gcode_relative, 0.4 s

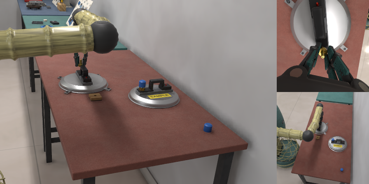R 673 146 96, 0 0 -100, -86 51 0, 23. Camera 131 -1344 605, 48 79 -39, 87 -49 7

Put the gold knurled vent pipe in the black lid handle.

G91 G1 X-0.2 Y1.6 Z-6.4 A-0.2 B-0.1 C0.4 S1.0
